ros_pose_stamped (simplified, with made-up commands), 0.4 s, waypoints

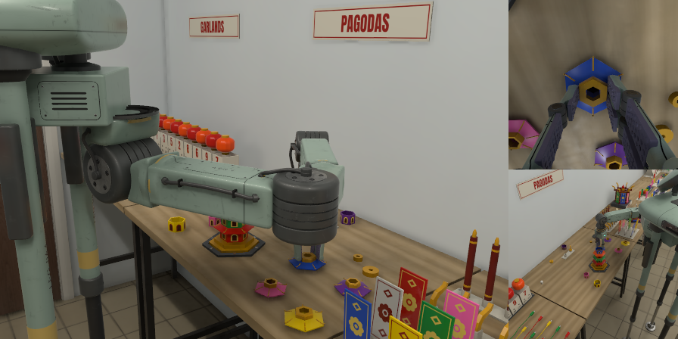R 597 144 34, 0 0 -100, 96 27 0, 35. Base. Camera 402 -844 507, 7 96 -27, 100 -7 1
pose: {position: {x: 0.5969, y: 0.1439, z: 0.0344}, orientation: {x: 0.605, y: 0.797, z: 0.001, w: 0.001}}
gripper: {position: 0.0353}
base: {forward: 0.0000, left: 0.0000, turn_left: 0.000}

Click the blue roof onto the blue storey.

pose: {position: {x: 0.5396, y: 0.1826, z: 0.1785}, orientation: {x: 0.560, y: 0.829, z: 0.002, w: 0.001}}
gripper: {position: 0.0000}
base: {forward: -0.0001, left: -0.0002, turn_left: 0.000}
